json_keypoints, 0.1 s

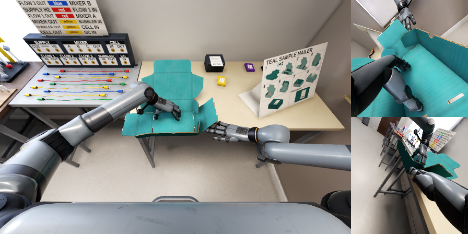R 407 -235 869, 11 18 -98, 51 83 21, 28, tips 58 103 74, 33 143 97, 6 153 102, -22 144 97. L 539 43 876, 2 -4 -100, 0 100 -4, 96, tips 17 13 121, 29 -104 124, 6 -106 124, -18 -106 121. Base. Head 0 55. Camera 117 0 1483, 58 0 -82, 0 -100 0
{"right": {"points": [393.2, -256.9, 986.7, 394.6, -255.3, 864.3, 419.1, -215.1, 874.6], "thumb": [57.9, 103.0, 74.0], "index": [33.3, 142.6, 96.6], "middle": [5.6, 152.8, 102.0], "ring": [-21.9, 144.1, 96.9]}, "left": {"points": [537.0, 47.3, 996.0, 539.1, 101.0, 874.0, 539.0, -14.9, 878.1], "thumb": [16.9, 13.2, 120.8], "index": [28.9, -104.5, 124.0], "middle": [5.6, -106.0, 124.4], "ring": [-17.9, -105.8, 121.3]}, "base": [0.0, 0.0, 0.000], "head": [0.000, 0.962]}

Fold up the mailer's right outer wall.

{"right": {"points": [411.9, -254.1, 991.9, 410.6, -254.4, 869.3, 432.2, -210.1, 879.3], "index": [34.2, 146.4, 91.9], "middle": [5.6, 154.3, 99.8], "ring": [-22.1, 144.3, 96.3]}, "left": {"points": [537.5, 49.4, 975.8, 536.7, 100.2, 854.7, 536.8, -6.5, 857.0], "thumb": [17.4, 6.2, 122.1], "index": [29.0, -104.4, 124.3], "middle": [5.6, -96.1, 127.1], "ring": [-18.0, -105.8, 121.2]}, "base": [0.0, -0.1, 0.000], "head": [0.002, 0.961]}
